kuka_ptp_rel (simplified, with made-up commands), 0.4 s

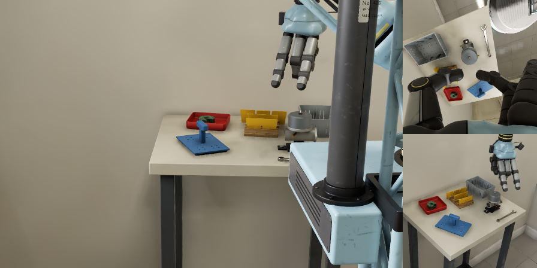R joints -67 51 -83 112 55 71 171, 629 108 1049, 0 0 -100, -88 47 0, 25, tips 0 -25 158, 30 121 160, 0 23 161, -30 120 161. Torso joints 504. Camera -935 483 1426, 95 -8 -31, -8 -100 1

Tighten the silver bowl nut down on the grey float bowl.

PTP_REL {A1 -1.22, A2 0.96, A3 -4.36, A4 -1.49, A5 -0.30, A6 4.42, A7 -0.24}
GRIP(25.5)
SET_index({index_x 0.0, index_y 3.1, index_z -3.2})
SET_ring({ring_x 0.0, ring_y -0.7, ring_z 0.8})
